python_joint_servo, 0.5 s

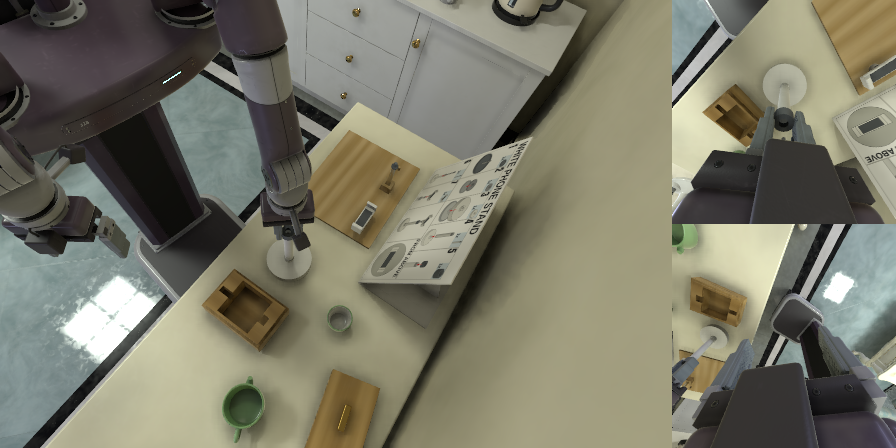R joints 6 9 28 131 1 12 39, 300 -214 1094, 1 0 -100, -71 -70 -1, 94. L joints -16 42 35 80 1 22 158, 451 75 969, 0 -1 -100, 61 79 -1, 28. Torso joints 887. Base. Camera 715 -154 1694, -25 38 -89, 72 69 9
right.servo_j([0.105, 0.152, 0.481, 2.294, 0.012, 0.206, 0.674])
right.gripper.move(0.094)
left.servo_j([-0.281, 0.737, 0.608, 1.403, 0.015, 0.393, 2.750])
left.gripper.move(0.028)
torso.move(0.887)
base.move(0.000, 0.000, 0.000)

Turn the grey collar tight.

right.servo_j([0.105, 0.155, 0.479, 2.290, 0.011, 0.210, 0.675])
left.servo_j([-0.279, 0.753, 0.606, 1.390, 0.015, 0.395, 2.712])
left.gripper.move(0.000)
